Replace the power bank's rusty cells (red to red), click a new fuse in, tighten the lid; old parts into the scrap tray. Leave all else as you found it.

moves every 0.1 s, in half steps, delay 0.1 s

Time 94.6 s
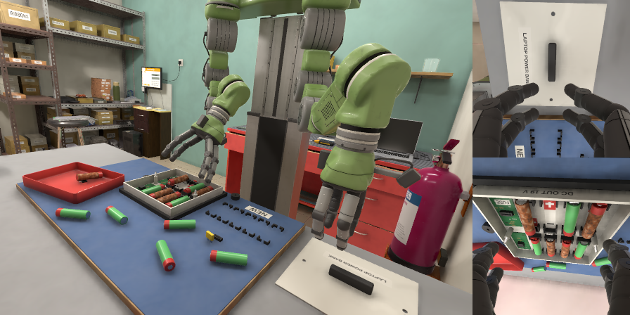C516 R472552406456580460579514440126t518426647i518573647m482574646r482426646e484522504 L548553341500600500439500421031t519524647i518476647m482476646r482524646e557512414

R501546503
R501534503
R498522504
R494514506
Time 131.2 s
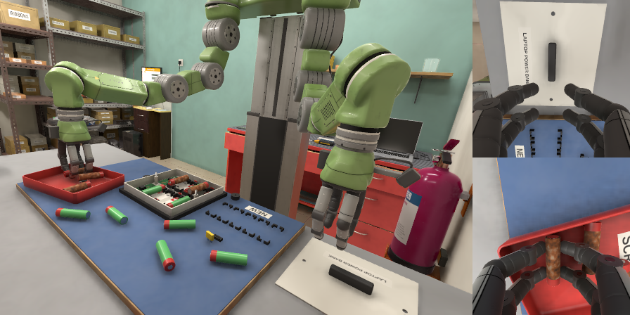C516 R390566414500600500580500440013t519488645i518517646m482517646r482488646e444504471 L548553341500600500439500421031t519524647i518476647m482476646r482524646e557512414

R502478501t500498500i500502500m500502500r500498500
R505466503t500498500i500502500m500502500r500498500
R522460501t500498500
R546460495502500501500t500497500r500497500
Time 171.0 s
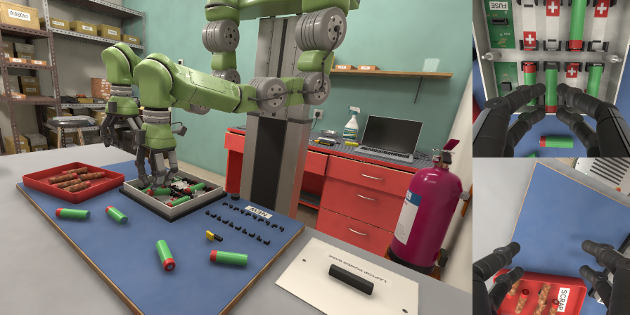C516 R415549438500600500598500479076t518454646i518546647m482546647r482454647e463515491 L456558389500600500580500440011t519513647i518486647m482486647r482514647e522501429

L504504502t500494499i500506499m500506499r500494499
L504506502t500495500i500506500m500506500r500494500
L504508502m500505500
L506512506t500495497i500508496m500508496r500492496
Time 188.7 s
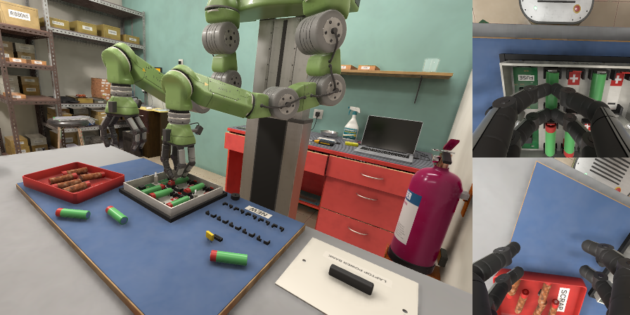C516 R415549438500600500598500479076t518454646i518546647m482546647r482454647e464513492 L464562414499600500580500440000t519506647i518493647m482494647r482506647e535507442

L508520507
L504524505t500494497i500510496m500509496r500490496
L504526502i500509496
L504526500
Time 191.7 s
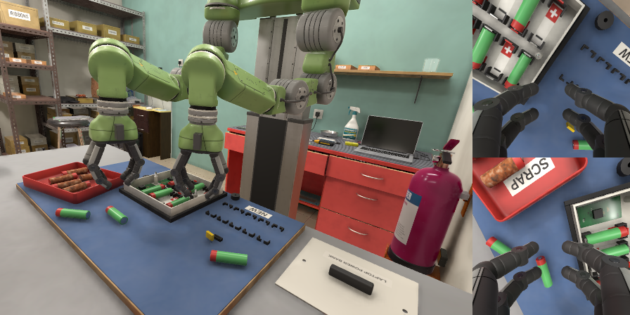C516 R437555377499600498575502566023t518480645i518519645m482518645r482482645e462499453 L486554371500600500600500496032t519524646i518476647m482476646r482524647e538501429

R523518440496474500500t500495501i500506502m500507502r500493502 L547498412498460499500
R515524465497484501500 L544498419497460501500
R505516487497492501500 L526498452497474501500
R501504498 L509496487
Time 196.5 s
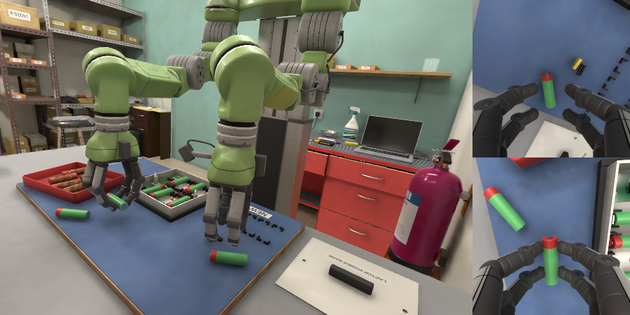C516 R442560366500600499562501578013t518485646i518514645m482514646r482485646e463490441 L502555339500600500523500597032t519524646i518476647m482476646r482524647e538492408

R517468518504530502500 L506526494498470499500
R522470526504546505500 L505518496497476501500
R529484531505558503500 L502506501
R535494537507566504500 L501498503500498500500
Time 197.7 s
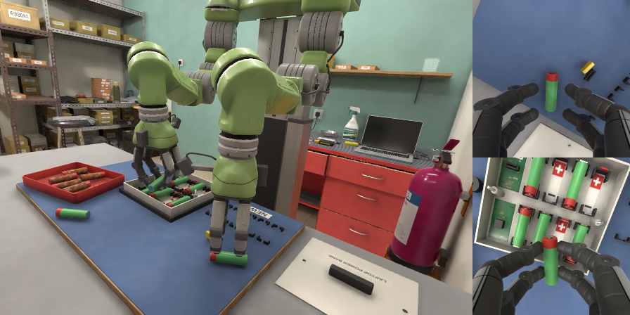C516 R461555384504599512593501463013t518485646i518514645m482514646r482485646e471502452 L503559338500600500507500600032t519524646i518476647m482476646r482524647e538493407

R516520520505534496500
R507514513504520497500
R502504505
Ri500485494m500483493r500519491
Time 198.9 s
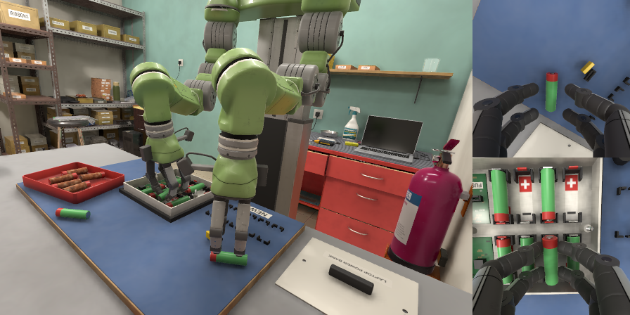C516 R465563387511598515580500440013t518485646i518514645m482514646r482486646e472507454 L503559338500600500507500600032t519524646i518476647m482476646r482524647e538493407

R498500504
hold
hold
R497498501t500506498i500492497m500491497r500510496
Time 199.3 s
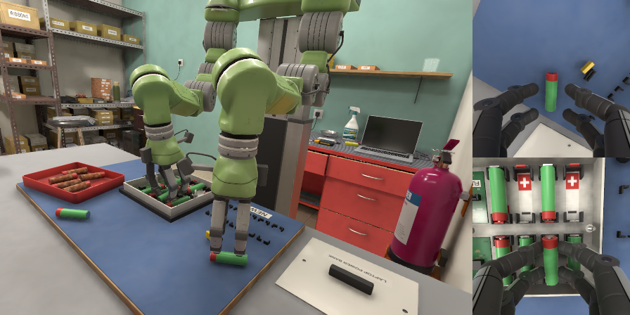C516 R465564387511598515580500440013t518485646i518514645m482514646r482486646e472508454 L503559338500600500507500600032t519524646i518476647m482476646r482524647e538493407

R496498498t500499500i500499500m500499500r500501500
R497492501496500503500i500501500m500501500r500499500
R500484504492500507500t500498500i500501500m500501500r500498500
R504478509482500513500t500498500i500502500m500502500
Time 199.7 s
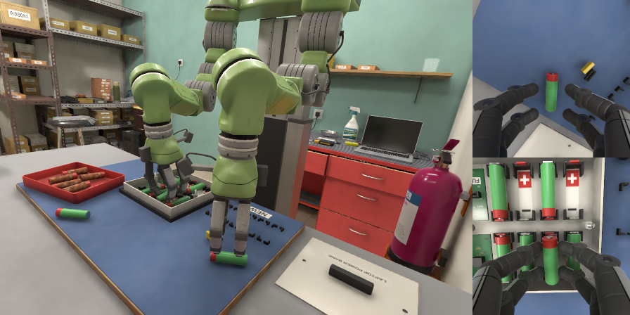C516 R465563387510599513580500440016t518483646i518515646m482516646r482484647e472507454 L503559338500600500507500600032t519524646i518476647m482476646r482524647e538493407

R507474513474500518500t500498500i500503500m500502500r500498500
R505480512482500513500t500498500i500504500m500504500r500496500
Rt500498500i500504500r500496500
Rm500503500
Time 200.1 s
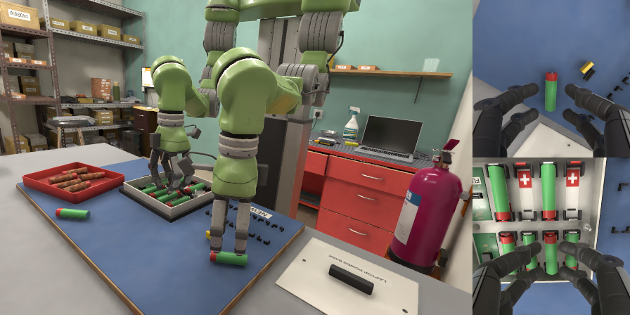C516 R465559388500600499580499440022t518481646i518518646m482519646r482481647e475513463 L503559338500600500507500600032t519524646i518476647m482476646r482524647e538493407

R497502501m500502500r500498500
Rt500499500i500501500
Rt500499501
R502496505t500504501i500496501m500495500r500505500
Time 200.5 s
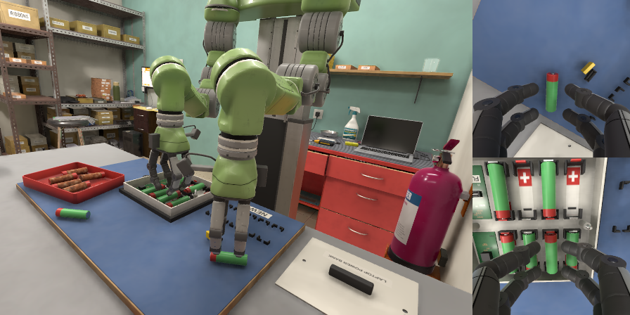C516 R465559387501600500580500440025t518479646i518520646m482521646r482479647e475513463 L503559338500600500507500600032t519524646i518476647m482476646r482524647e538493407

R503492506m500495500
R503494506t500505500r500505500
R503496506t500506500i500494500m500495500r500505500
R502500505t500506500i500494500m500495500r500505500
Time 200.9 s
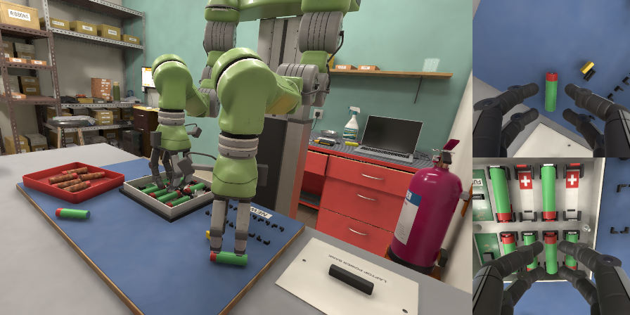C516 R466558388500600500580499440018t518483647i518517647m482517646r482483647e475513463 L503559338500600500507500600032t519524646i518476647m482476646r482524647e538493407

Rt500506500i500494500m500495500r500505500
R500502504t500506500i500494500m500495500r500505500
R500502504t500506500i500494500m500495500r500505500
R499504502t500506500i500494500m500495500r500505500
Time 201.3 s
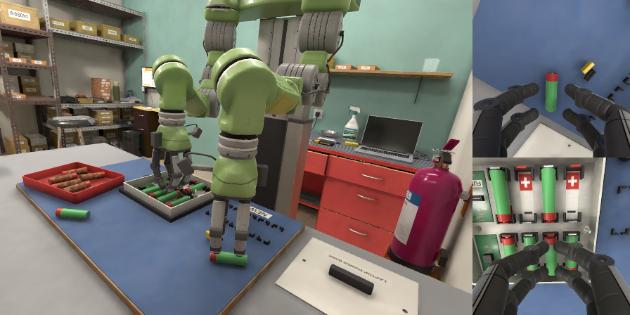C516 R466559389501600500580500440002t518491647i518510647m482511647r482489647e475513463 L503559338500600500507500600032t519524646i518476647m482476646r482524647e538493407

R498506499i500495500m500495500r500505500
R498508499t500502500i500497499m500499500r500501500
R496510498t500505498i500492497m500494498r500506498
R493512496m500495498r500505498
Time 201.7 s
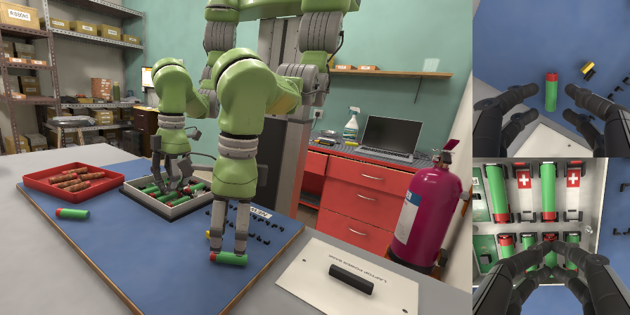C516 R466561388501600500580500440000t518494648i518507648m482507647r482493647e475514463 L503559338500600500507500600032t519524646i518476647m482476646r482524647e538493407

R494512494r500505498
R494514494499500502500t500508496i500488495m500492496r500509496
R495520497
R496522500
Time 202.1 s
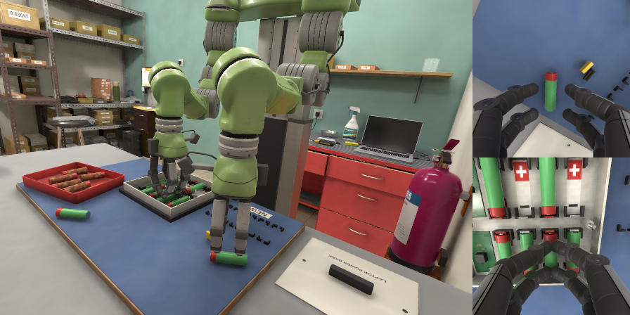C516 R464563386500600500580500440000t519495647i518507648m482506646r482493647e475514462 L503559338500600500507500600032t519524646i518476647m482476646r482524647e538493407

R498524504
R500526504
hold
R501526507
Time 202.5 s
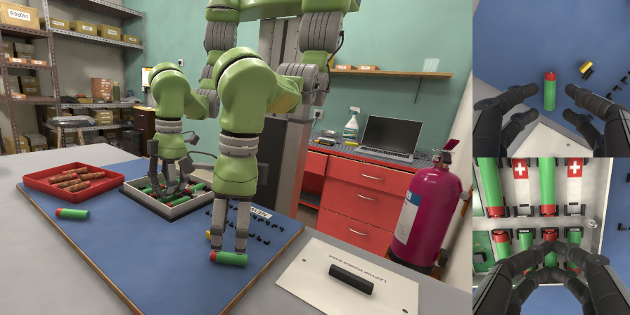C516 R464563386500600499580499440000t519495647i518507648m482505646r482493646e475514461 L503559338500600500507500600032t519524646i518476647m482476646r482524647e538493407

hold
hold
hold
R501514507t500507497r500509496 L498520499500502500500
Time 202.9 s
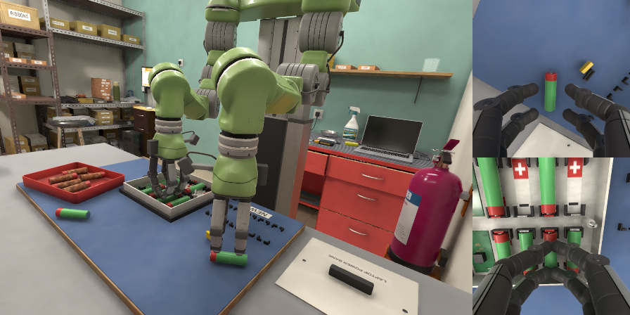C516 R464563386500600499580499440000t519495647i518507648m482505646r482493646e475514461 L503559338500600500507500600032t519524646i518476647m482476646r482524647e538493407

R501502507t500501499i500495497m500499499r500503498 L499538497500504500500
R502488505t500489500i500507499m500510501r500492500 L501538498
R500472504t500482500i500516499m500518501r500484500 L502526501
R489456499500496500500t500483500i500517500m500517501r500484501 L502516505
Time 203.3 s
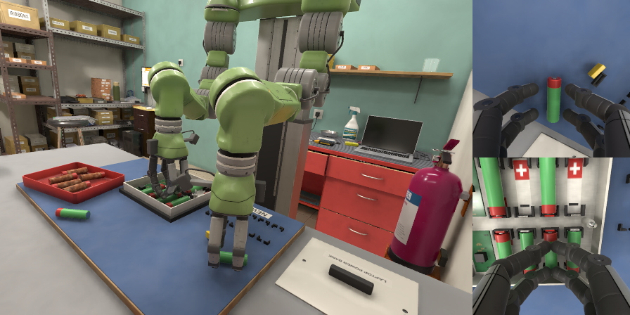C516 R464562386500600500580500440003t519490647i518509646m482509646r482490646e475514462 L503566337500600501509499600032t519524646i518476647m482476646r482524647e538495406

R480456496500492500500 L501506507
R484470496500492500500
R494488499i500502500 L499500502
Rr500499500 Lr500501500
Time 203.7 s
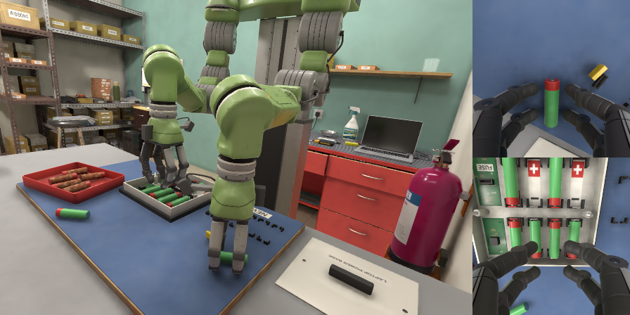C516 R462554385500600500583500444032t519476647i518524647m482524647r482477647e473510459 L503568338500600500509500600032t519524646i518476647m482476646r482523647e538496406

R499500502
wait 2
R499500502
Li500499500
hold
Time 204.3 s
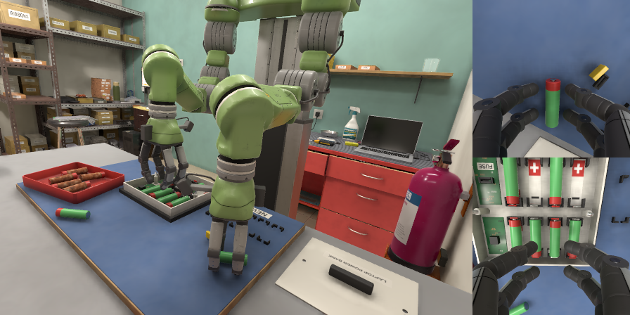C516 R461555385500600500583500444032t519476647i518524647m482524647r482476647e473510459 L503568338500600500509500600032t519524646i518476646m482476646r482524647e538496406

hold
R466496484499486502500 Lt500495500i500505500m500505500r500494500
R432494466501472503500 Lt500489500i500511500m500511500r500489500
R417494455502466501500 Lt500488500i500511500m500511500r500488500
R415498456502466501500 Lt500497500i500502500m500502500r500498500
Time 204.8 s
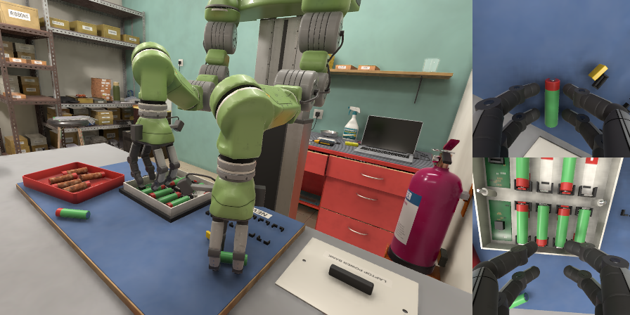C516 R454554381499600501588501452032t519476647i518524647m482524647r482476647e470506455 L503568338500600500509500600024t519520647i518480647m482480646r482521647e538496406

R413498455501464503500 L501498503t500496498i500507497m500506497r500492497
R415498456500460504500 L501494503t500491496i500514494m500513495r500485494
R429496464500446504500 L501484503t500487494i500520492m500519492r500481492
R444496472500434504500 L501474503m500517493
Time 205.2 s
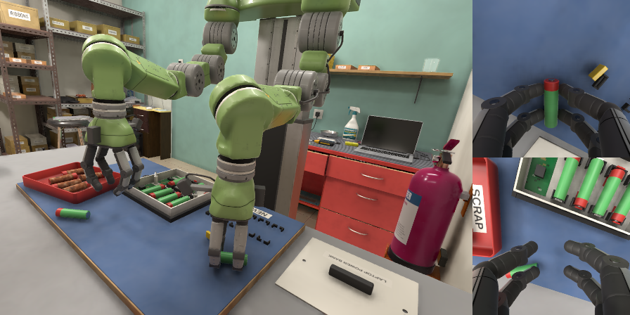C516 R436554371498600503597503478032t519476647i518524647m482524647r482476647e461494444 L503568338500600500509500600014t519515646i518485646m482485646r482515646e538496407

R466496486500444504500 L501466503i500517493
R486496497498466504500 L501464503
R496498503498484504500 L501474503
hold
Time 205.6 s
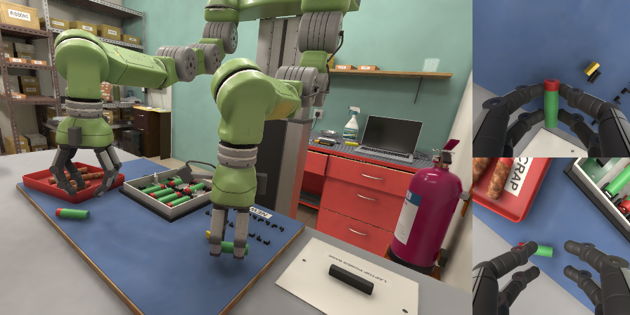C516 R428554367495600502599505515032t519476647i518524647m482524647r482476647e457485439 L503562337500600500509500600013t519514646i518486646m482486645r482515646e538494407

hold
hold
hold
hold
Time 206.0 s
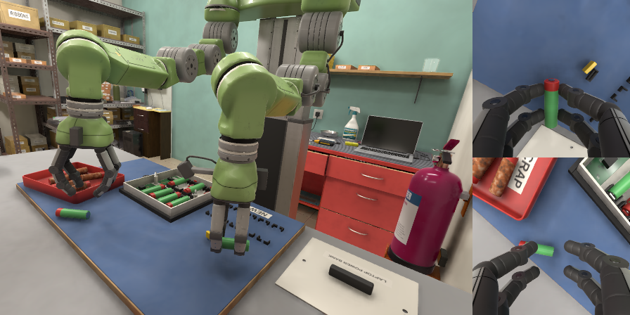C516 R428554366494600501598506517032t519476647i518524647m482524647r482476647e457486439 L503560337500600500509500600013t519514646i518486646m482486645r482515646e538493407

hold
hold
R500498504500490500500 L496480516499512502500
R496498503500480500500 L493464530501526503500
R494496503499474502500 L487468550501544503500e505508532
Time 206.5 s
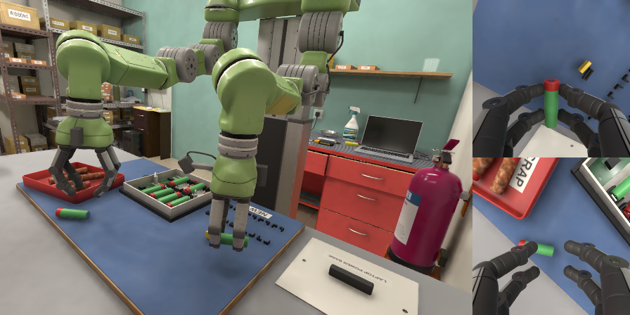C516 R428554366494600501598506520032t519476647i518524647m482524647r482476647e457486439 L503559338500600500512500599013t519514646i518486646m482486645r482515646e538493408

R494496503499472502500 L483484566503562504500e506518540
R495498502499472502500 L480494575504572505500e508518545
R495498502499472502500 L478496579504576505500e507518542
R495498502501470503500 L477498581504576505500
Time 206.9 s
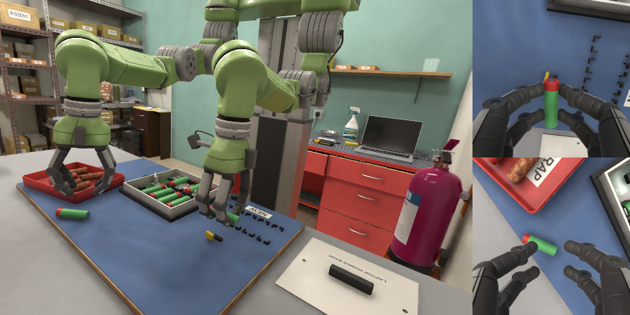C516 R426554366492600499591507542032t519476647i518524647m482524647r482476647e457485439 L499555353497600502557500582013t519514646i518486646m482486645r482515646e540496417

R495498502501468503500 L477500581507576504500
R497498501498468504500 L478500579507578504500
R496500503498466504500 L477498581508578502500
R496498503498466504500 L479498582506578501500
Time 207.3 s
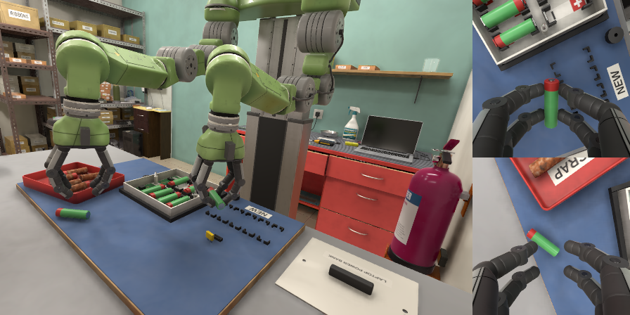C516 R425554365491600497578509562032t519476647i518524647m482524647r482476647e457485440 L494555370497600508593500538013t519514646i518486646m482486645r482515646e542499426

R495498502497468501500 L477498581506578501500
R496500503499468502500 L477500581509576500500
R496498500498468504500 L477500581508576498500
R497498501499470502500 L478500574506572497500
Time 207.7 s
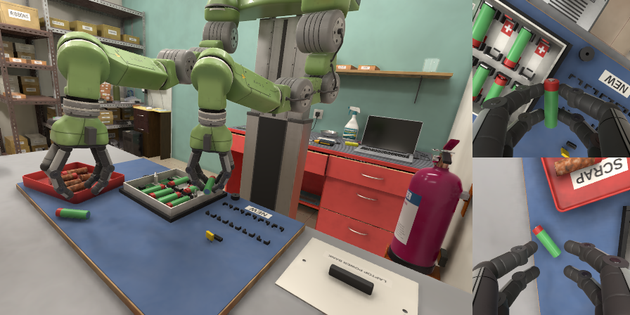C516 R424554365490599494563510577032t519476647i518524647m482524647r482476647e456487441 L490555385501599512599500489013t519514646i518486646m482486645r482515646e542500433

R496500503497472501500 L480504567506562497500
R497500501497474501500 L487514550505546498500
R499500502499478502500 L493522535504530500500
R501500503499486502500 L495516518503516499500
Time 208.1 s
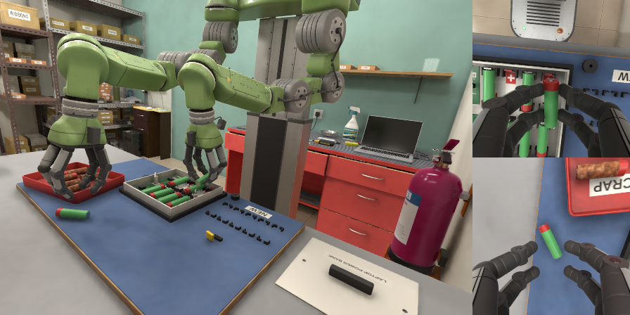C516 R423554364491599491542512590032t519476647i518524647m482524647r482476647e456488442 L485557399510599514582500443013t519514646i518486646m482486645r482515646e541501437

hold
hold
L502498501
hold
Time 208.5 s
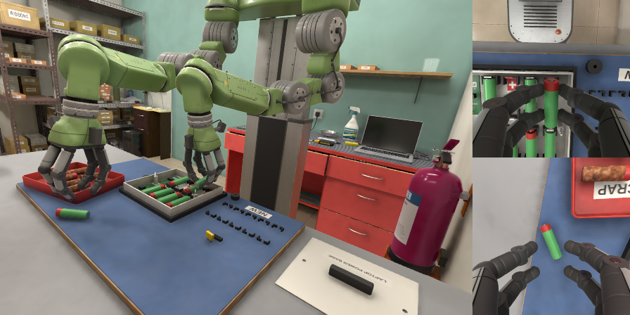C516 R423555364491599490539513591032t519476647i518524647m482524647r482476647e456489443 L485558401511598514580500440013t519514646i518486646m482486645r482515646e541502438

hold
hold
R501498503 L502498501
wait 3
R499498502500490500500 L499512502
R499500502499482502500 L497524501503500499500
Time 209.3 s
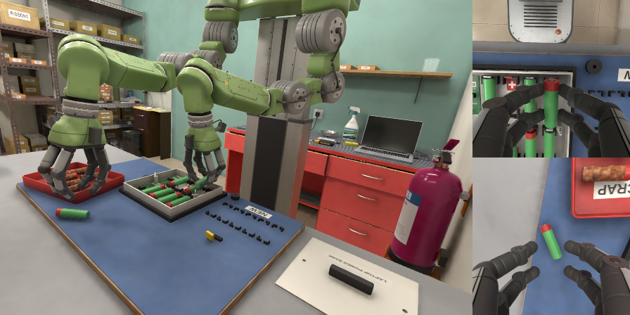C516 R423555364491599490538513592032t519476647i518524647m482524647r482476647e456489443 L485558400511598514580500440013t519514646i518486646m482486645r482515646e541502438

R499502502499480502500e499500502 L497524501e490520493
R497504501497478501500 L500518500
R495516502497464501500 L502512501
R495526502497454501500 L502506501
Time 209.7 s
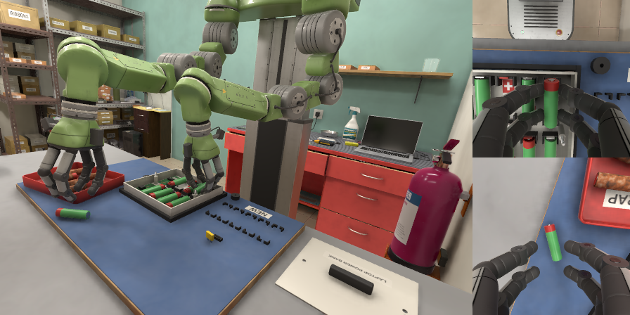C516 R422556364492599487522514597032t519476647i518524647m482524647r482476647e456489444 L485563400511598515580500440013t519514646i518485646m482486646r482514646e540505437

R496520503497468501500
hold
R502500501
hold
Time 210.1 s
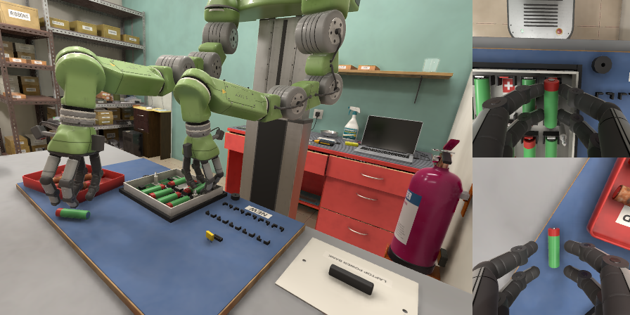C516 R421559364494599485503515599032t519476647i518524647m482524647r482476647e454491445 L484563400511598515580500440013t519514646i518485646m482486646r482514646e540506437

hold
hold
R502498501
R503498499
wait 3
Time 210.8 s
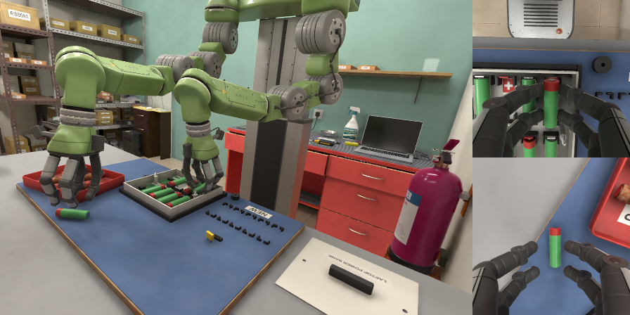C516 R421559363494599485503516599032t519476647i518524647m482524647r482476647e455491444 L484563400511598515580500440013t519514646i518485646m482486646r482514646e540506437

L503504499t500494498i500509497m500509497r500492497
L500502496t500501500i500501500m500501500r500499500
L502496496497500501500i500499500m500499500r500501500
L504488500493500505500t500502500i500499500m500499500r500502500
L507480508483500514500t500502500i500498500m500499500r500503500
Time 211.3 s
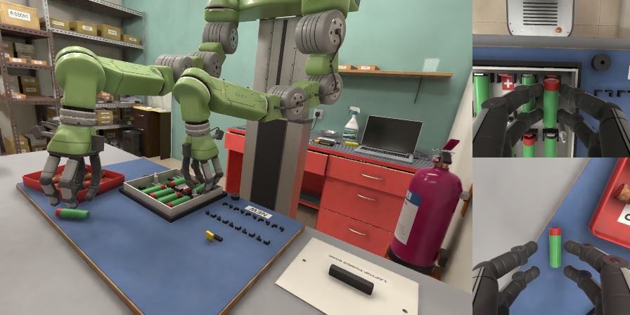C516 R421559363494599485503516599032t519476647i518524647m482524647r482476647e455491444 L484563399510599513580500440016t519516646i518484646m482483646r482515646e539506437

L508474511475500521500t500503500i500498500m500498500r500503500
L506480510481500515500t500503500i500497500m500497500r500504500
Lt500503500i500497500m500497500
L499500502i500497500m500497500r500503500
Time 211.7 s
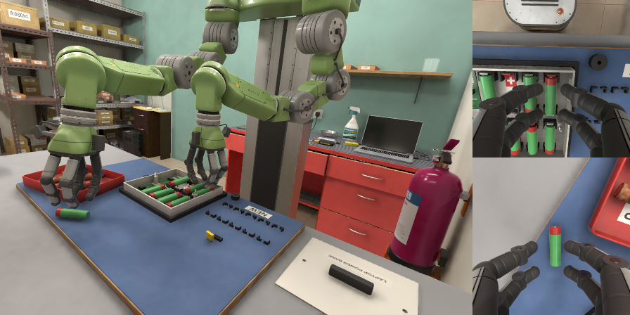C516 R422559363494599485503516599032t519476647i518524647m482524647r482476647e455491444 L485559400500600500580500440021t519519646i518482646m482482646r482518646e548509444

Lt500502500
hold
hold
L504494505t500496500i500505500m500504500r500496500
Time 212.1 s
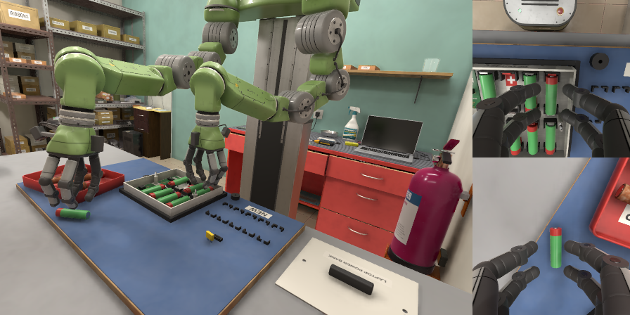C516 R421559363494599485503515599032t519476647i518524647m482524647r482476647e454490444 L485559400500600500580500440026t519521646i518479646m482479646r482521646e548509444

R503498504 L505492507
Lm500504500
L502498505t500496500i500505500m500504500r500496500
L501500503t500496500i500505500m500504500r500496500
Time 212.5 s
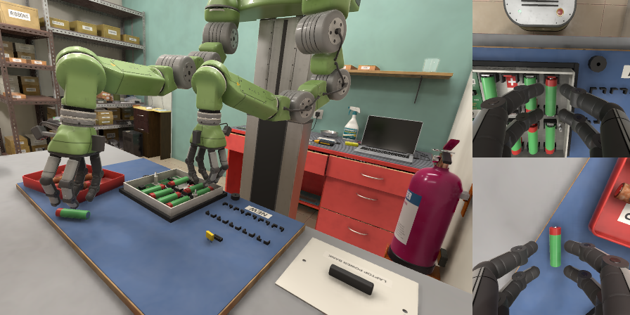C516 R422559363494599485503516599032t519476647i518524647m482524647r482476647e455491444 L485558401500600500580500440018t519518646i518483646m482482646r482518646e548508444

Lt500496500i500505500m500504500r500496500
L502502501t500496500i500505500m500504500r500496500
L501504503t500496500i500505500m500504500r500496500
L499506502t500496500i500505500m500504500r500496500
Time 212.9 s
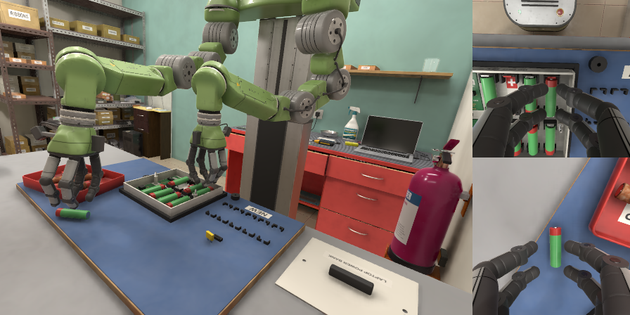C516 R422559363494599485503516599032t519476647i518524647m482524647r482476647e455491444 L485559401500600500580500440009t519513646i518488647m482487646r482513646e549508444

L498506499t500496500i500505500m500504500r500496500
L499510497t500496500i500505500m500504500r500496500
L497514496t500496500m500505500r500496500
L497514494t500496500m500505500r500496500
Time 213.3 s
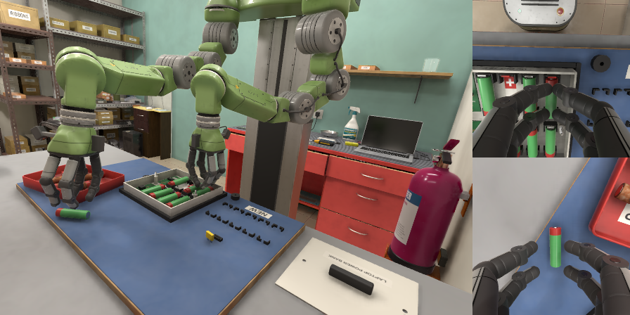C516 R422559363494599485503516599032t519476647i518524647m482524647r482476647e455491444 L485561401500600500580500440000t519508646i518494647m482492646r482508646e548509444

L495512493t500496498i500508496m500506497r500494497
L496512495t500496498i500508497m500505498r500495498
L497516496t500496498i500509497m500505498r500494498
L501520498r500494498
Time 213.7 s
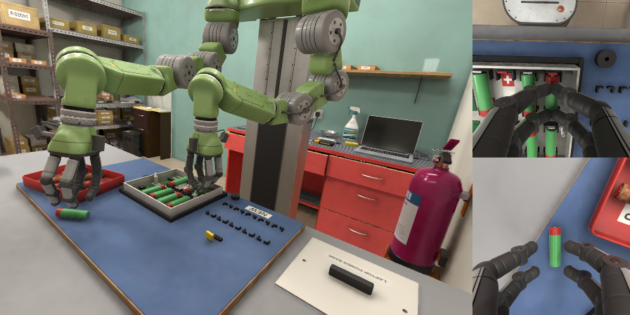C516 R422559363494599485503516599032t519476647i518524647m482524647r482476647e455491444 L484563399500600500580500440000t519506646i518494647m482494646r482508646e547510443

L504524502t500494498i500512495m500507497r500490497
L505526503r500490496
L507526504
Lm500507497
